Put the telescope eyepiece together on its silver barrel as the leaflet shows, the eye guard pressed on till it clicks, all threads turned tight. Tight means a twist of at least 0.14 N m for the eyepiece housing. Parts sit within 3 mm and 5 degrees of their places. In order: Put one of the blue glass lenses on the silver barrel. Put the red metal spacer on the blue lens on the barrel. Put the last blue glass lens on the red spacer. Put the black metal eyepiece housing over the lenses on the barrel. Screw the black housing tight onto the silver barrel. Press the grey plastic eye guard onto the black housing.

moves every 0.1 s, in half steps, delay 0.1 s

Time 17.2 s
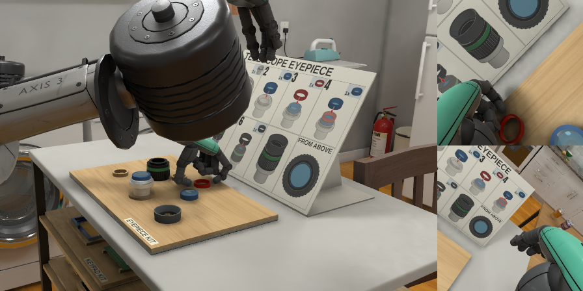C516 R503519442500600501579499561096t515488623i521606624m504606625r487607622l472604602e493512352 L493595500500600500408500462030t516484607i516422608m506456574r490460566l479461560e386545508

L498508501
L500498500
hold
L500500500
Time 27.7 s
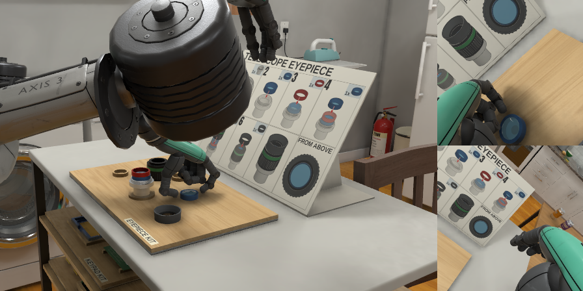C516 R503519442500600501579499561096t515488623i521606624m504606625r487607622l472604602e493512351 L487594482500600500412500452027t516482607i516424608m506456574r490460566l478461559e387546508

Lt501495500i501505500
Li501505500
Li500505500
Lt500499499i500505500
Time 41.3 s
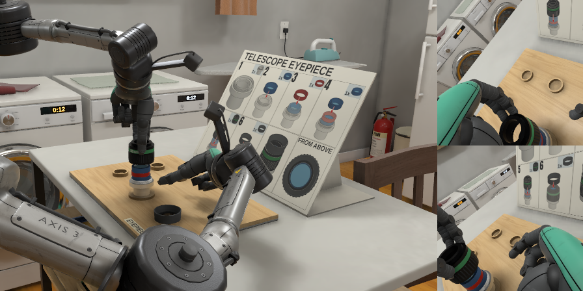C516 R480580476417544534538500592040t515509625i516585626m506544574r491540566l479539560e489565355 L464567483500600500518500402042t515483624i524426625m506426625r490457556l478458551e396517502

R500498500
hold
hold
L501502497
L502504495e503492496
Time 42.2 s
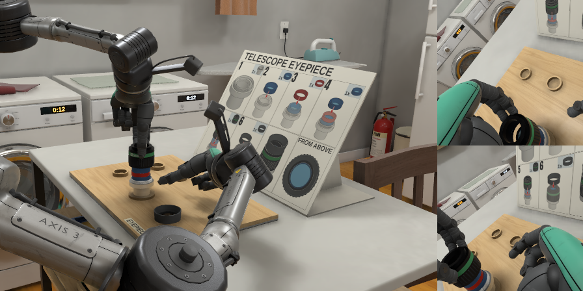C516 R480579476417544534538500592040t515509625i516585626m506544574r491540566l479539560e489565355 L464569483500600500518500402042t515483624i524426625m506426625r490457556l478458551e396514501

L499510498e499492498
L500508500e500486496
L500512500e503486494
L500510500e503488496
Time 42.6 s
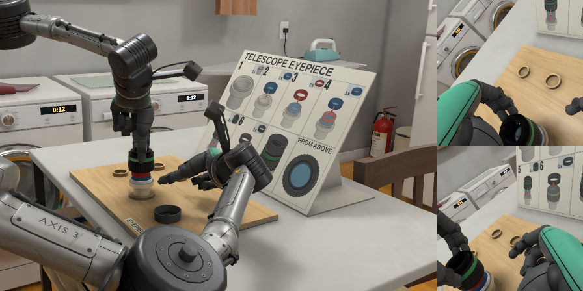C516 R480579476417544534538500592040t515509625i516585626m506544574r491540566l479539560e489565355 L464572483500600500518500402042t515483624i524426625m506426625r490457556l478458551e396512500

L499510498e500490496
L497510499e503490494
L500510500e503490494
L500510500e502490495
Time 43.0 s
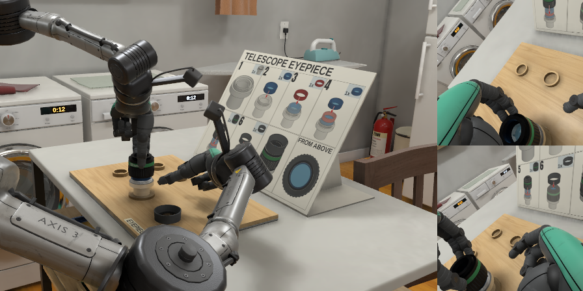C516 R480580476417544534538500592040t515509625i516585626m506544574r491540566l479539560e489565355 L464574482500600500518500402042t515483624i524426625m506426625r490457556l478458551e397510499

L500506500e502490495
L500504500e502490495
L500502500
L497504499
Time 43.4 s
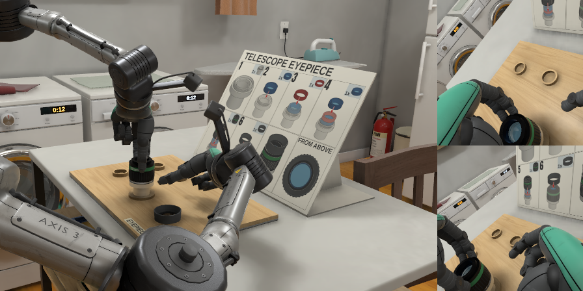C516 R480579476417544534538500592040t515509625i516585626m506544574r491540566l479539560e489565355 L464576483500600500518500402042t515483624i524426625m506426625r490457556l478458551e397508498

L497504499
L500500500
hold
hold
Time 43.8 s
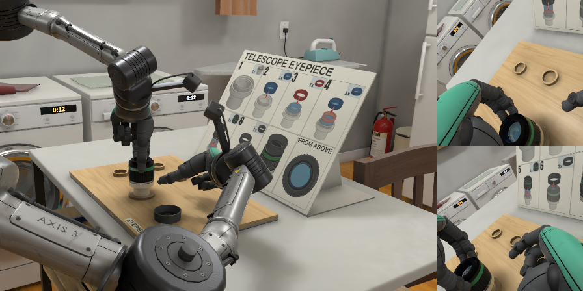C516 R480580476417544534538500592040t515509625i516585626m506544574r491540566l479539560e489565355 L464576483500600500518500402042t515483624i524426625m506426625r490457556l478458551e397508499

hold
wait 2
R489504504
R477510508 L499500498
R459516514
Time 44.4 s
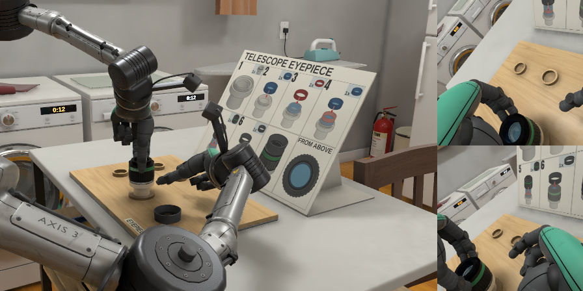C516 R478581477417544534538500592040t515509625i516585626m506544574r491540566l479539560e488566356 L464576483500600500518500402042t515482624i524426625m506426625r490457556l478458551e397508499

R449518520
R445516520
R450514517
R461510513
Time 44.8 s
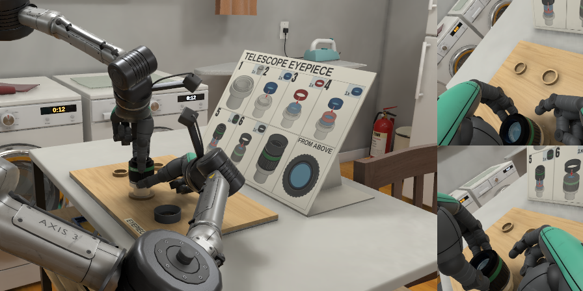C516 R466584481417544534538500592040t515509625i516585626m506544574r491540566l479539560e487568358 L463576483500600500518500402042t515482624i524426625m506426625r490457556l478458551e397508499

R474506510
hold
R496498500
hold
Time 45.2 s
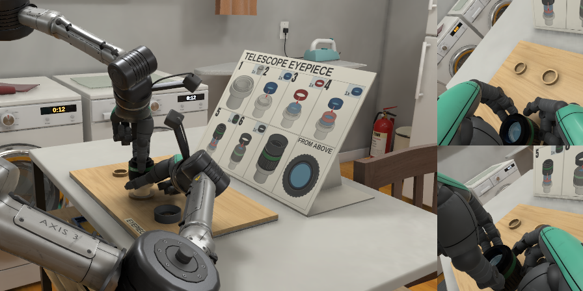C516 R464585482417544534538500592040t515509625i516585626m506544574r491540566l479539560e487568358 L463576483500600500518500402042t515482624i524426625m506426625r490457556l478458551e397508499

hold
R500500500
R500504500
R500508500
R500508500
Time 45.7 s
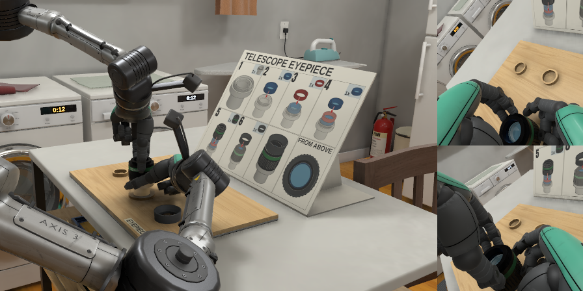C516 R463585482417544534538500592040t515509625i516585626m506544574r491540566l479539560e487569358 L463576483500600500518500402042t515482624i524426625m506426625r490457556l478458551e397508499

R500506500 Lt502480496i498511498m500510498
R500504500
R500504500
R500506500
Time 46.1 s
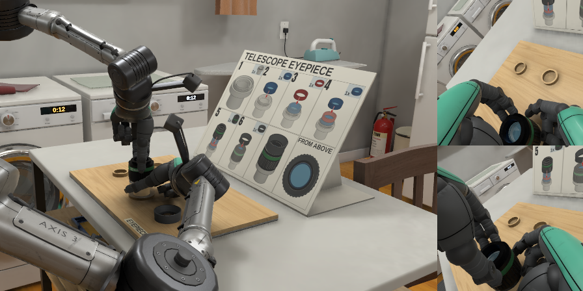C516 R463587482417544534538500592040t515509625i516585626m506544574r491540566l479539560e486569359 L463576482500600500518500402042t515482624i524426625m506426625r490457556l478458551e397508499

R500506500l500501500
R500500500 L500500500
hold
hold
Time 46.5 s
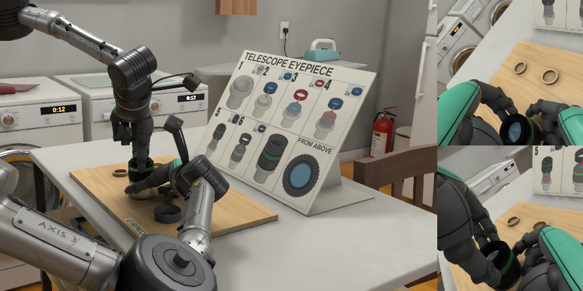C516 R463587482417544534538500592040t515509625i516585626m506544574r491540566l479539559e486569359 L463576482500600500518500402042t515482624i524426625m506426625r490457556l478458551e397508499

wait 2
R500500500
Ri500499500
R500498500t500504500i500495500
R500498500499500503500
R500498500i500495500
Rt500503500i500495500
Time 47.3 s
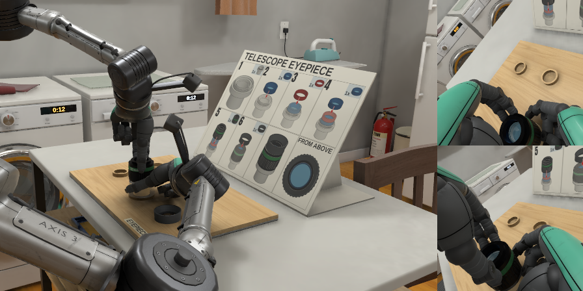C516 R464587482417544534538501592035t515512625i516581626m506544574r491540566l479539559e486569359 L463576483500600500518500402042t515482624i524426625m506426625r490457556l478458551e397508499

Rt499503500i499495500
Rt500503500i500495500
R499498498500498500500t500504500i500501500
Rt500504500i500501500
Rt500505500
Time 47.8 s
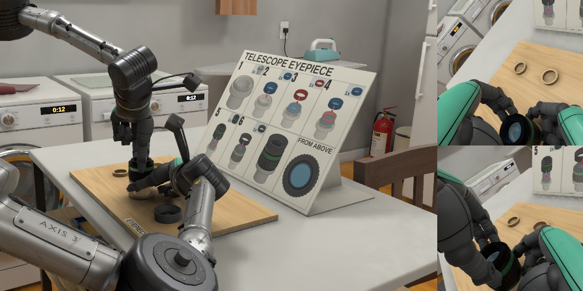C516 R463587482417544533538501593029t515517625i515579626m506544574r491540566l479539560e486569359 L463576483500600500518500402042t515483624i524426625m506426625r490457556l478458551e397508499

Rt500504500
Rt500501500
Rt500505499i500493499
Rt501512498i501487498m500500497r500500497l500500497 L500500500500502500500t502478496i499512498
Rt501517496i502482497 L500500500500536500500t502477495m500511497
Rm500500497l501500497 L500500500500580500500
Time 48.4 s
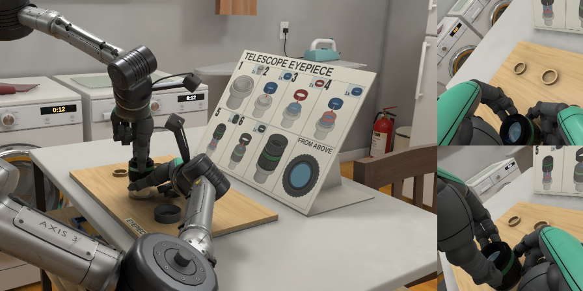C516 R464587482416543533537501593025t515521624i515578625m506544572r491540564l479540557e486569359 L464576483500600500508500400041t515482624i524426625m506426625r490457556l478458551e395508500

R498500501502500499500t501517496i502482497m500500497r499500497l501501498 L498500501498606501500e421490542
Rm500500497l501501498 L498502501498612501500
Rm500500497r500500497l500500498 L499502498499612498500
Rm500500497r500500497l500500498 L499502498497610499500e404526541
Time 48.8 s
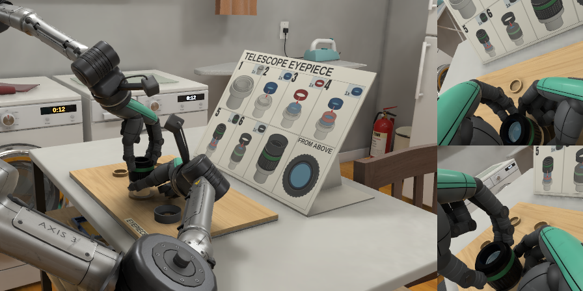C516 R463587482417544534538500593025t515521624i515577625m506544568r490540561l479540555e486570359 L464576482499600501434500425041t515482624i524426625m507426625r490457556l478458551e377509509

L498502501497608499500
Rt501518496m501500497r500501497l500501498 L498502501497604499500e427524521
L497502499497598499500
Rm500500497l500501498 L500502500497590499500
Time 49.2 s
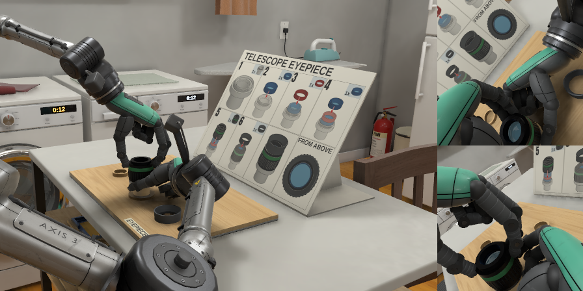C516 R463587482417544534538500593025t515520624i515577625m507544565r490541558l479541552e487570359 L463576482499600501400499492041t515482624i524426625m507426625r490457556l478458551e362514514

L500502500497586499500
Rm500501499r499501499 L500502500497586499500
L500502500497586499500e523564508
L500502500498590501500
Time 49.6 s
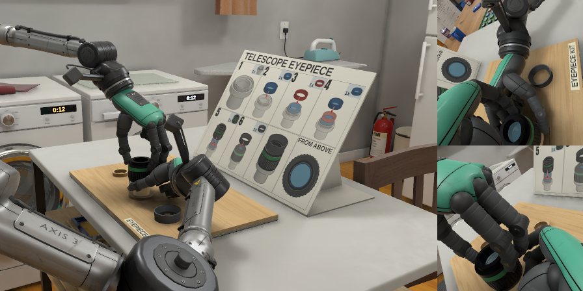C516 R463587482417544534538500593025t515520624i515577625m507545563r490541557l478542551e486570359 L464576482500600502415499552041t515482624i524426625m507426625r490457556l478458551e363523516

Rr500502499 L499502503498600501500
R502500499 L500500500498588501500
L500500500498548501500
L500500500498514501500
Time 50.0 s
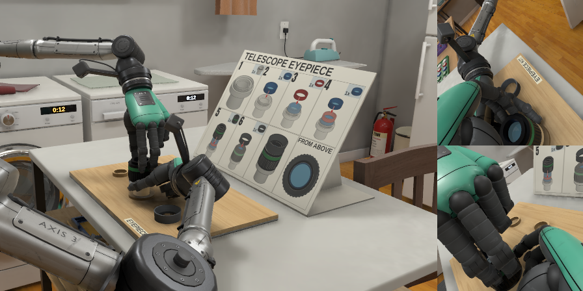C516 R463587482417543534537500593025t516520624i515577625m507545563r490543556l478542551e486570359 L464576483501600501457499590041t516482624i524426625m507426625r490457556l478458551e373530514

hold
hold
L499502498500542500500
L499502498500584500500e574506477
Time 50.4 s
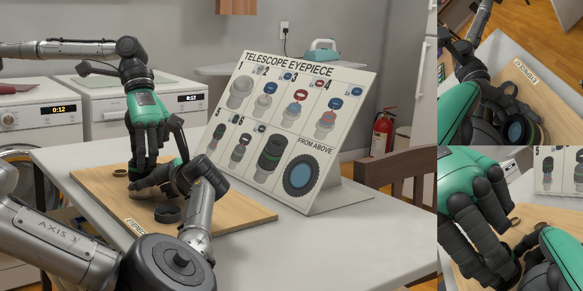C516 R463587482417544534538500593025t515521624i515577625m507545563r490543556l478542551e486570359 L463576483501600501467500595041t516482624i524426625m507426625r490457556l478458551e376531514

L499502498500602500500
L499500498502604499500
L497500499502604499500e586494454
L497500499501604502500
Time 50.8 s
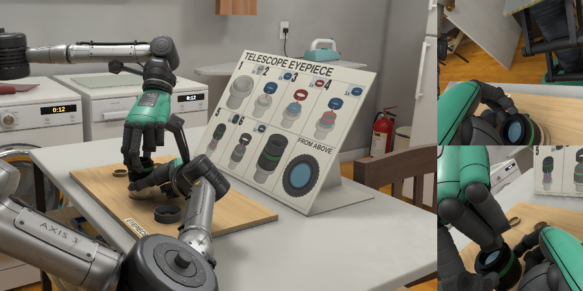C516 R463587482417544534538500593025t516520624i515577625m507545563r490543556l478542551e486570359 L463576482502600500541499591041t516482624i524426625m507426625r490457556l478458551e394531506

L499500498501602502500e569470447
L499502498503596501500e551450453
L497500499503562501500
Le514484488
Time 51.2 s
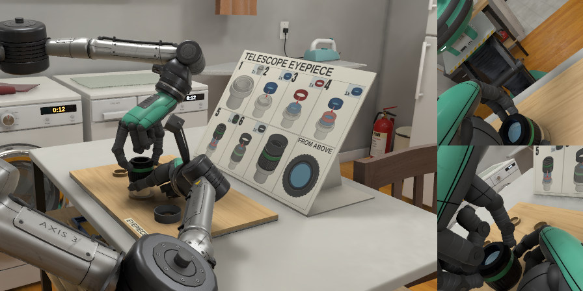C516 R463587482417543534538500593025t515520624i515577625m507545563r490543556l478542551e486570359 L463576482502600499587499549041t516483624i524426625m507426625r490457556l478458551e405524497

hold
hold
Lt500482497i498509498m500508498
L500500500500502500500t500494499i499503499m500503499
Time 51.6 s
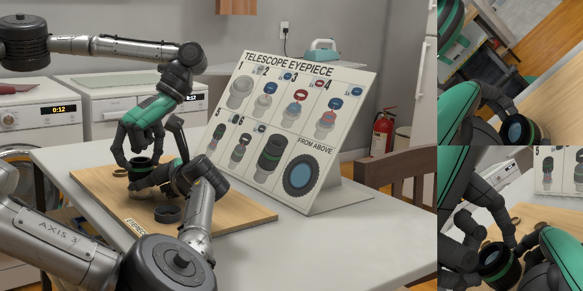C516 R463587482417544534538500593025t516520624i515577625m507545563r490543556l478542551e486570359 L463576482501600500588499548042t516483624i524427625m506426625r490457556l478458551e405523496

Lt500501500i500499500m500499500
L500500500500500500500t500501500
Lt500501500i500498500m500498500
L500500500500492500500t500501500i500497500m500497500
L500500500500454500500t500504500i500493500m500494500r500501501l500501501
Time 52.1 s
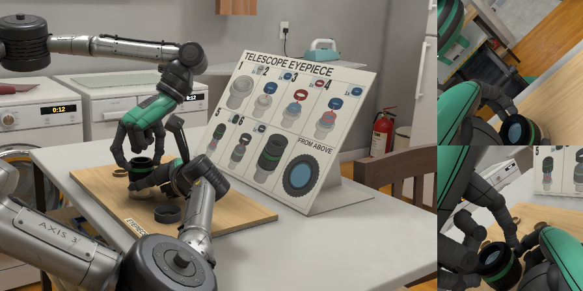C516 R463587482417544534538500593025t515520624i515577625m507545563r490543556l478542551e486570359 L463576482501600500587499549047t515486624i524424625m506424625r490457556l478458551e405524497

L500500500500416500500t500504500i500495500r500501502e458500535
L499500503501396502500t500502500r500502506l501502505
L499498503500392500500t500499500r500501504l501501504
L500498500500390500500r500501507l501502504e414496551
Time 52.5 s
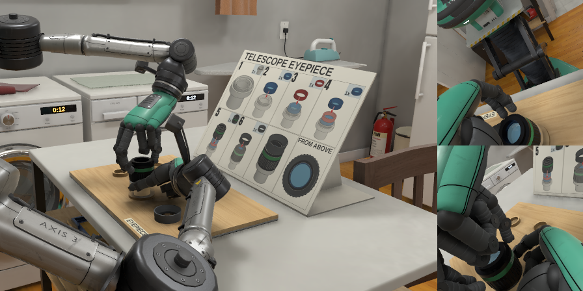C516 R464587482417544534538500593025t515520624i515577625m507545563r490543556l478542551e486570359 L463577482500600502545498589055t515489624i524419625m506419625r490459560l478460554e394524505

L500498500497390499500l500500504
L500496500497390499500r500501504e404484538
L499498503499390498500l500500502
L499498503499392498500e410470519
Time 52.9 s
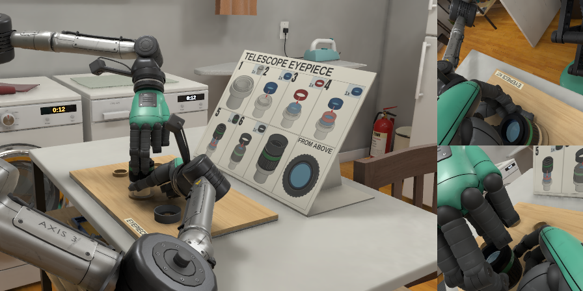C516 R464587482417544534538500593025t515520624i515577625m507545563r490543556l478542551e486570359 L463577483499600502457498590054t515488624i524419625m506419625r490460565l478461559e374521513

L500498500499394498500
L499496498499404498500e445450496
L499496498499414498500e467438486
L499498498501422497500
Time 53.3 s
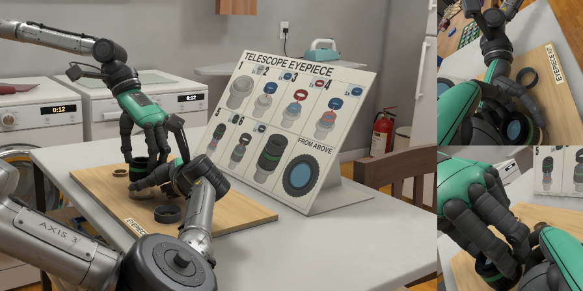C516 R464587482417544534537500593025t515520624i515577625m507545563r490543556l478542551e486570359 L463576483499600500409499541054t515488624i524419625m506419625r490460566l478461559e362511513

L499498498502426499500
L499500498500428500500e504466486
L499500498500424500500e515502498
L500500500503412501500e530516504
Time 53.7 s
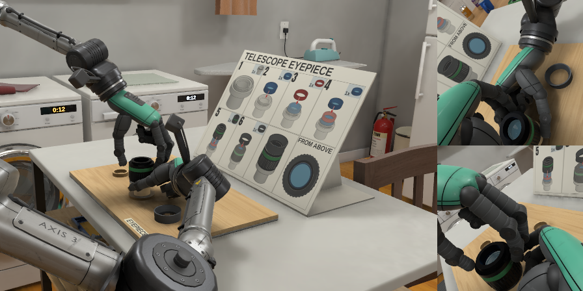C516 R464587482417544534537500593025t515521624i515577625m507545563r490543556l478542551e486570359 L463576483499600499400499494054t515488624i524419625m506419625r490460566l478461559e363504510

L500498500503400501500
L502498499503394501500
L501498497503392501500e590472461
L499500498503392501500
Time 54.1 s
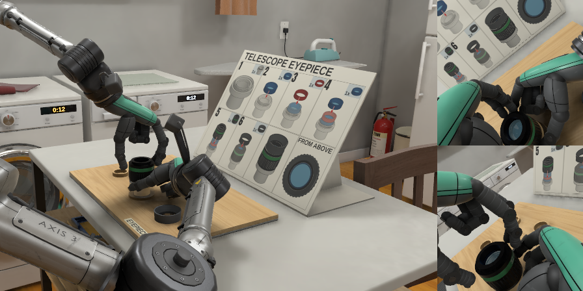C516 R463587482417544534537500593025t515521624i515577625m507545563r490543556l478542551e486570359 L463576483500600499429499429054t515488624i524419625m506419625r490460566l478461559e377502506

L499498498503392501500e593488450
L499500498502392503500
L500498496502402503500e575500451
L500498496501440502500
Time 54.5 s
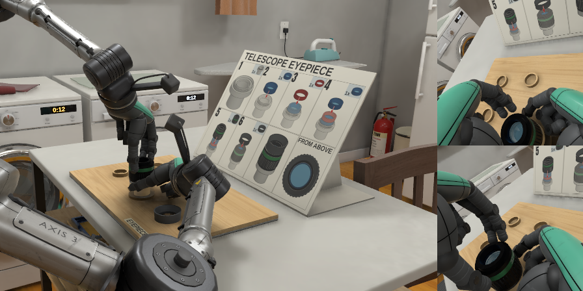C516 R464587482417544534537500593025t515521624i515577625m507545563r490543556l478542551e486570359 L463576483501600500500500400054t515488624i524419625m506419625r490460566l478461559e395501496

L498498497501478502500
hold
hold
Lt500496500i500503500m500503500
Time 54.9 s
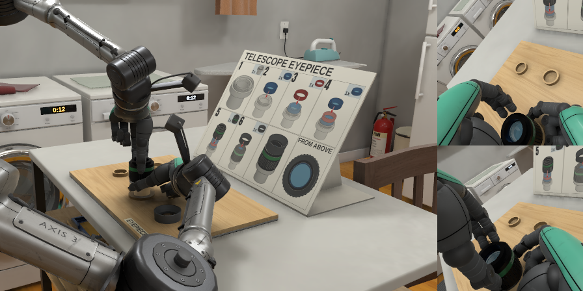C516 R464587482417544534537500593025t515520624i515577625m507545563r490543556l478542551e486570359 L463576482500600501518501402054t515488624i524419625m506419625r490460566l478461559e397500494

Lt500495500i500505500m500505500
L500500500i500505500m500505500
Lt500496500i500505500m500505500
Lt500501500i500502500m500505500
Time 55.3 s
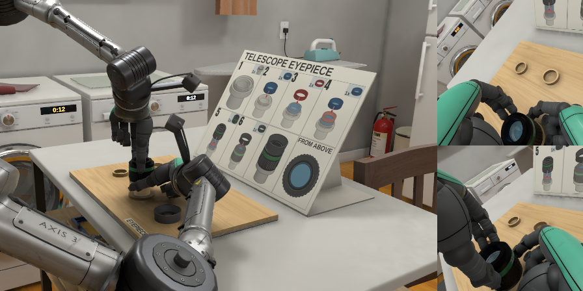C516 R464587482417544534537500593025t515521624i515577625m507545563r490543556l478542551e486570359 L463576482500600501518501402046t515484624i524423625m506424625r490460566l478461559e397501494

L500500500500508500500i499500500m500505500
L500500500498544501500t500496500i499502500m500501500e469486515
L501500502497584499500t500485498i499506499m500504498r500499498l501499499
L499500503499604498500t501477495i499511498m500508497r500500497l501499497
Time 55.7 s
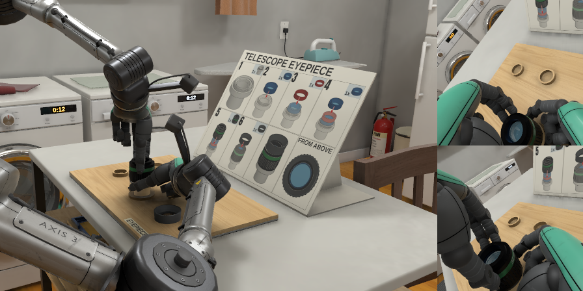C516 R464587482417543534537500593025t515520624i515577625m507545563r490543556l478542551e486569359 L463576482499600500496500400044t516484625i523424625m506426626r490460566l478461559e391499498

L499502503499608498500t501476495i499512498m500510497e413508549
L501500502499608498500t501476495i499513498m500511497r500500497l500500498
L500500500497608499500r500500497l500500498e409526542
L500502500497604499500l500500498
